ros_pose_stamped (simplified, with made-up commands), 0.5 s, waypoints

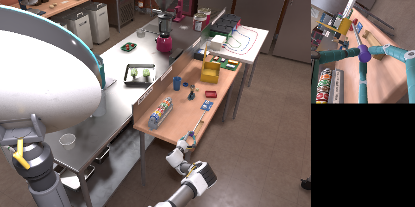R 386 -1000 81, 27 -94 -22, -6 21 -98, 18, tips 0 -13 198, 15 9 199, -15 8 199. Base. Camera -267 53 1318, 53 -57 -63, -73 -69 1
pose: {position: {x: 0.3860, y: -1.0003, z: 0.0813}, orientation: {x: -0.107, y: 0.774, z: -0.618, w: 0.088}}
gripper: {position: 0.0185}
thumb: {thumb_x: 0.0000, thumb_y: -0.0129, thumb_z: 0.1976}
index: {index_x: 0.0148, index_y: 0.0086, index_z: 0.1986}
middle: {middle_x: -0.0147, middle_y: 0.0083, middle_z: 0.1991}
base: {forward: 0.0000, left: 0.0000, turn_left: 0.000}

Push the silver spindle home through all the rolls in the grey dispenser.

pose: {position: {x: 0.3958, y: -0.9794, z: 0.0881}, orientation: {x: -0.106, y: 0.772, z: -0.621, w: 0.089}}
gripper: {position: 0.0196}
thumb: {thumb_x: 0.0000, thumb_y: 0.0071, thumb_z: 0.1907}
index: {index_x: -0.0178, index_y: -0.0080, index_z: 0.1835}
middle: {middle_x: 0.0191, middle_y: -0.0091, middle_z: 0.1831}
base: {forward: 0.0000, left: 0.0001, turn_left: 0.000}
